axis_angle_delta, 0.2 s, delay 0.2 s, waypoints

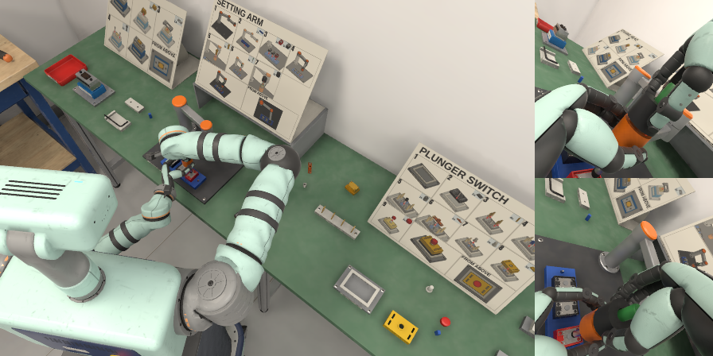R 498 8 149, 1 0 -100, 97 23 1, 26, tips 9 17 104, 21 54 105, 4 55 105. L 498 7 109, 77 -63 -9, -63 -77 0, 25, tips 12 -19 104, 20 -58 105, 5 -57 105. Base. Camera -136 -354 1089, 53 9 -85, 16 -99 0

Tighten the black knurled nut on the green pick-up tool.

right position: 0.0 -0.1 0.1; rotation: -0.19 0.96 0.18 0.1; gripper: 2.8; thumb: 0.0 -0.1 0.0; index: 0.0 0.1 0.0; middle: 0.0 0.1 0.0
left position: -0.1 -0.1 0.1; rotation: -0.20 -0.41 -0.89 0.5; gripper: 1.1; thumb: 0.2 -3.1 -1.2; index: -0.2 1.8 -0.6; middle: -0.1 1.7 -0.8
base: 0.0 0.0 0.0
